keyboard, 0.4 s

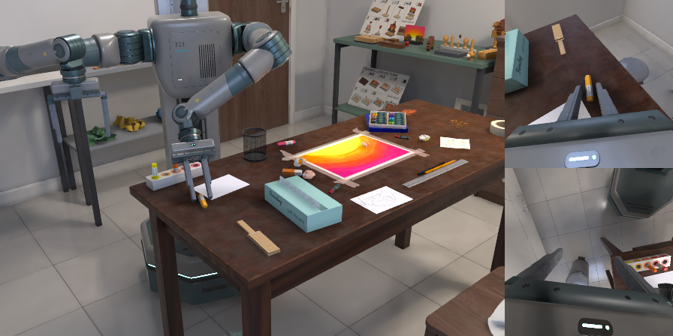R -517 518 1424, 0 100 0, 96 0 29, 128. L -162 666 1298, 20 71 -68, -96 0 -29, 36. Base. Camera 686, -1 41 91, 100 2 0

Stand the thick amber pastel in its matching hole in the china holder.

L> a1 x7
